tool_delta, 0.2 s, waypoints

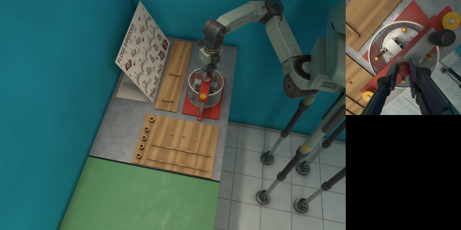R 155 1028 882, -1 100 0, 84 0 55, 20. Base. Camera 2009, 0 84 54, 100 0 0

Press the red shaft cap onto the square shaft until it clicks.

R500500511500500500490 B500500500
